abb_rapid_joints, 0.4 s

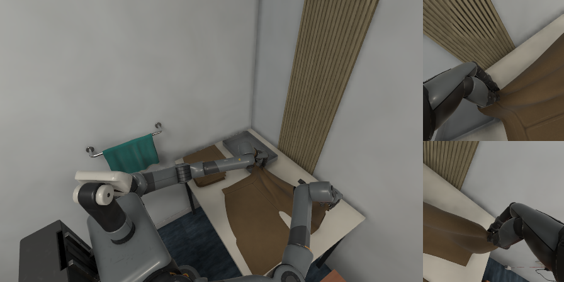R joints 68 44 -59 64 52 -59 44, 794 -244 202, 4 -1 -100, 99 -11 4, 0, tips 16 36 124, 24 52 125, 6 51 125, -13 48 121. L joints 59 19 -38 50 28 -56 32, 806 133 130, 9 -1 -100, -100 5 -9, 0, tips 17 -36 124, 24 -52 125, 6 -50 124, -13 -48 121. Torso joints 588. Base. Camera 131 -390 1034, 41 65 -64, 80 -59 -8
T_ROB_R: MoveAbsJ [67.6,44.4,-59.0,64.4,51.5,-59.5,44.2], vmax, fine, tool0;
T_ROB_R: g_MoveTo 0.0;
T_ROB_R: Set_thumb [16.4,36.1,123.5];
T_ROB_R: Set_index [23.9,51.6,125.3];
T_ROB_R: Set_middle [5.6,50.8,125.2];
T_ROB_R: Set_ring [-12.6,48.1,121.5];
T_ROB_L: MoveAbsJ [59.4,19.3,-38.0,50.1,28.0,-55.5,32.4], vmax, fine, tool0;
T_ROB_L: g_MoveTo 0.0;
T_ROB_L: Set_thumb [16.7,-36.1,123.6];
T_ROB_L: Set_index [23.9,-52.0,125.3];
T_ROB_L: Set_middle [5.6,-50.3,124.4];
T_ROB_L: Set_ring [-12.6,-47.6,121.3];
Set_torso [588.4];
Set_base [0.0,0.0,0.0];

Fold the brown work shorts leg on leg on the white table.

T_ROB_R: MoveAbsJ [66.9,45.9,-58.6,67.4,50.7,-60.2,45.5], vmax, fine, tool0;
T_ROB_R: Set_thumb [21.7,73.6,104.6];
T_ROB_R: Set_index [21.8,26.3,112.2];
T_ROB_R: Set_middle [5.6,37.5,117.9];
T_ROB_R: Set_ring [-12.2,48.0,121.4];
T_ROB_L: MoveAbsJ [58.0,20.2,-37.7,53.2,27.0,-56.4,33.3], vmax, fine, tool0;
T_ROB_L: Set_thumb [22.6,-73.3,104.3];
T_ROB_L: Set_index [21.9,-27.9,113.3];
T_ROB_L: Set_middle [5.6,-39.9,118.2];
T_ROB_L: Set_ring [-13.0,-47.9,121.1];
Set_base [-0.1,0.0,0.0];
